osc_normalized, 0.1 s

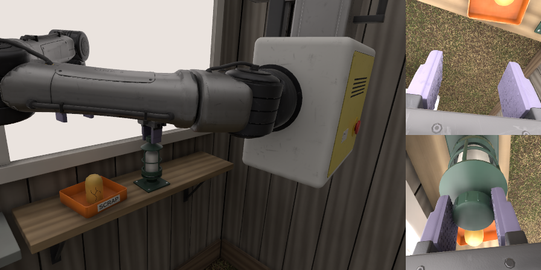R 502 58 183, 0 0 -100, -100 3 0, 39. L 499 320 302, 0 0 -100, 5 -100 0, 62. Base. Camera -176 628 464, 59 -75 -29, -77 -63 6

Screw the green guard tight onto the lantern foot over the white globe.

[0.000, 0.000, 0.000, -0.004, 0.000, -0.339, 0.39, 0.000, 0.000, 0.000, 0.000, 0.000, 0.000, -0.31, 0.000, 0.000, 0.000]
